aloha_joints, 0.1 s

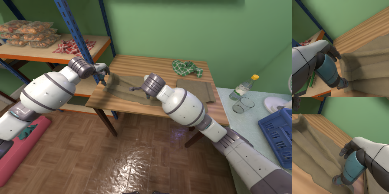R joints 61 25 -49 120 5 -95 55, 681 -17 865, 16 -1 -99, 99 -4 16, 80, tips 21 8 153, 30 108 154, 5 109 155. L joints 63 50 -39 108 32 -65 41, 792 291 874, 17 -1 -99, -99 3 -17, 80, tips 21 -8 153, 30 -108 155, 6 -108 155. Torso joints 439. Base. Head 0 52. Camera 211 0 1387, 62 0 -78, 0 -100 0
[1.099, 0.880, -0.679, 1.877, 0.564, -1.138, 0.707, 0.67, 0.021, -0.008, 0.153, 0.030, -0.108, 0.155, 0.006, -0.108, 0.155, 1.061, 0.429, -0.857, 2.096, 0.083, -1.652, 0.961, 0.67, 0.021, 0.008, 0.153, 0.030, 0.108, 0.154, 0.005, 0.109, 0.155, 0.439, 0.000, 0.000, 0.000, 0.001, 0.902]

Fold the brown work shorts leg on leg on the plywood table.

[1.144, 0.845, -0.705, 1.800, 0.630, -1.195, 0.651, 0.67, 0.021, -0.008, 0.153, 0.030, -0.108, 0.155, 0.006, -0.107, 0.155, 1.076, 0.399, -0.832, 2.022, 0.166, -1.667, 0.934, 0.67, 0.021, 0.008, 0.153, 0.030, 0.108, 0.154, 0.006, 0.109, 0.155, 0.439, 0.000, 0.000, 0.000, 0.000, 0.901]
